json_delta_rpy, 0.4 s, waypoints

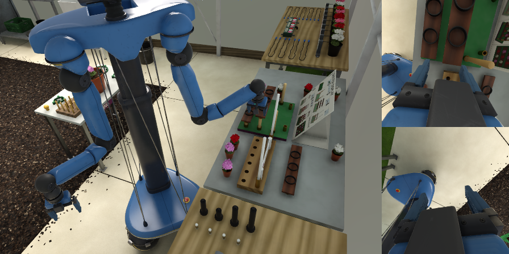R 266 -451 66, 0 0 -100, 0 -100 0, 94. L 116 617 172, -24 24 -94, 71 70 -1, 75. Base. Camera 1081 -74 1097, -72 22 -66, 36 93 -8

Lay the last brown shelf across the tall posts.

{"right": {"position": {"x": 0.5, "y": 0.2, "z": -0.2}}, "left": {"position": {"x": 74.7, "y": -47.4, "z": -9.5}, "rotation": {"roll": -0.1, "pitch": 0.2, "yaw": -0.1}}, "base": {"forward": -0.1, "left": 0.2, "turn_left": 0.0}}
